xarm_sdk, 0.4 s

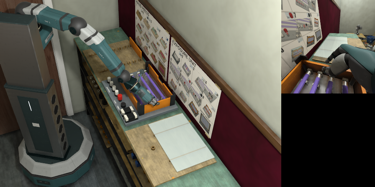R -107 -770 910, 38 -58 -72, -85 -53 -2, 7, tips 15 31 124, 15 63 126, 7 43 70. Base. Camera -1446 -933 2225, 72 14 -68, 19 -98 0
arm.set_servo_cartesian([-107.5, -770.1, 909.9, -178.4, -43.6, -59.0])
arm.set_gripper_position(58)
arm.move_thumb(14.6, 31.1, 123.7)
arm.move_index(15.2, 62.7, 125.6)
arm.move_middle(6.6, 42.7, 69.6)
base.move(0.0, 0.0, 0.0)

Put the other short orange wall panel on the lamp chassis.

arm.set_servo_cartesian([-54.7, -736.6, 946.0, -183.5, -40.1, -48.6])
arm.set_gripper_position(55)
arm.move_thumb(14.6, 31.3, 123.7)
arm.move_index(15.1, 62.1, 125.1)
arm.move_middle(6.6, 42.5, 72.9)
